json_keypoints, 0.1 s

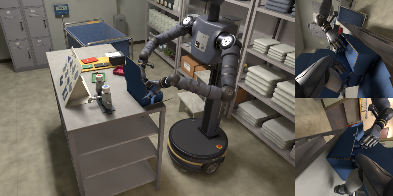R 580 -73 875, 62 0 -79, 0 100 -1, 83, tips 15 2 125, 21 107 122, 4 92 126, -12 91 122, -27 91 109. L 587 136 919, 62 -9 -78, 3 100 -9, 25, tips 15 -26 124, 21 -65 125, 4 -66 125, -12 -66 122, -27 -68 109. Base. Camera 1153 1306 1748, -36 -75 -55, -91 42 2
{"right": {"points": [506.0, -72.3, 969.6, 580.2, -124.1, 875.5, 579.7, -21.6, 874.7], "thumb": [15.2, 1.9, 124.8], "index": [20.8, 107.0, 121.9], "middle": [3.6, 91.7, 125.8], "ring": [-12.5, 91.3, 122.4], "little": [-27.2, 90.7, 108.6]}, "left": {"points": [512.2, 146.7, 1012.2, 587.6, 158.5, 917.0, 586.5, 114.2, 921.0], "thumb": [15.3, -26.1, 124.1], "index": [20.8, -65.3, 124.7], "middle": [4.4, -65.9, 125.2], "ring": [-12.5, -66.3, 121.6], "little": [-27.1, -68.1, 108.8]}, "base": [0.0, 0.0, 0.000]}

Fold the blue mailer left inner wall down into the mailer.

{"right": {"points": [520.3, -69.2, 986.0, 577.7, -124.7, 881.9, 577.0, -18.8, 878.9], "thumb": [15.3, -1.7, 124.5], "index": [20.8, 99.0, 124.9], "middle": [3.6, 95.6, 125.5], "ring": [-12.5, 95.8, 121.6], "little": [-27.3, 97.1, 106.3]}, "left": {"points": [522.5, 155.9, 1056.7, 580.8, 167.4, 950.2, 580.4, 123.4, 954.4], "thumb": [14.6, -25.9, 124.1], "index": [20.7, -64.8, 124.7], "middle": [4.5, -65.9, 125.1], "ring": [-12.5, -66.4, 121.5], "little": [-27.2, -68.2, 108.8]}}
